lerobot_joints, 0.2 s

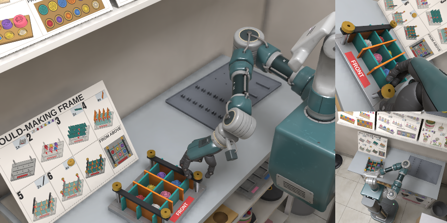R joints 99 10 -101 135 52 -80 97, 317 131 96, 0 -1 -100, 82 57 -1, 39, tips 15 20 124, 24 74 126, 6 74 126, -10 40 66, -21 40 59. Torso joints 666. Base. Camera -220 868 1034, 53 -59 -61, -75 -66 -1
{"j1.pos": 98.6, "j2.pos": 10.4, "j3.pos": -101.1, "j4.pos": 135.1, "j5.pos": 51.9, "j6.pos": -80.1, "j7.pos": 96.5, "grip.pos": 40, "thumb_x.pos": 14.9, "thumb_y.pos": 20.1, "thumb_z.pos": 124.4, "index_x.pos": 24.1, "index_y.pos": 73.8, "index_z.pos": 125.8, "middle_x.pos": 6.4, "middle_y.pos": 73.9, "middle_z.pos": 125.8, "ring_x.pos": -10.0, "ring_y.pos": 40.1, "ring_z.pos": 65.8, "little_x.pos": -21.2, "little_y.pos": 39.6, "little_z.pos": 58.9, "t1.pos": 666.2, "forward.pos": 0.0, "left.pos": 0.0, "turn_left.pos": 0.0}

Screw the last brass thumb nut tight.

{"j1.pos": 100.3, "j2.pos": 19.3, "j3.pos": -104.0, "j4.pos": 133.4, "j5.pos": 56.2, "j6.pos": -56.0, "j7.pos": 65.0, "grip.pos": 40, "thumb_x.pos": 15.0, "thumb_y.pos": 19.9, "thumb_z.pos": 124.4, "index_x.pos": 24.1, "index_y.pos": 74.0, "index_z.pos": 125.8, "middle_x.pos": 6.5, "middle_y.pos": 73.2, "middle_z.pos": 125.4, "ring_x.pos": -10.1, "ring_y.pos": 40.2, "ring_z.pos": 65.5, "little_x.pos": -21.3, "little_y.pos": 38.7, "little_z.pos": 59.5, "t1.pos": 667.9, "forward.pos": 0.0, "left.pos": -0.1, "turn_left.pos": 0.0}
